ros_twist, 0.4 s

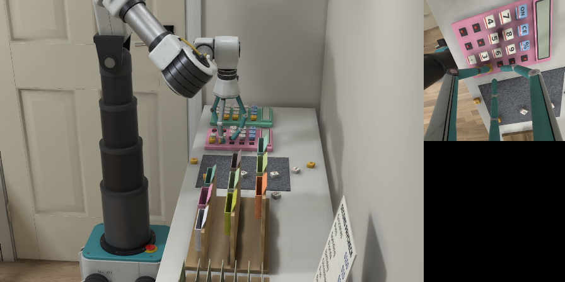R 348 -29 45, -1 2 -100, 71 -70 -2, 31, tips 0 -20 199, 20 12 200, -20 12 200. Base. Camera 465 -1842 853, -8 91 -41, 100 9 0

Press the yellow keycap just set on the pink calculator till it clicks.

twist: {linear: {x: -0.030, y: -0.159, z: 0.076}, angular: {x: -0.01, y: 0.01, z: 0.05}}
gripper: {position: 0.038}
thumb: {thumb_x: 0.000, thumb_y: 0.009, thumb_z: -0.005}
index: {index_x: 0.000, index_y: 0.000, index_z: 0.000}
middle: {middle_x: 0.000, middle_y: 0.000, middle_z: 0.000}
cmd_vel: {linear: {x: 0.000, y: 0.000}, angular: {z: 0.000}}
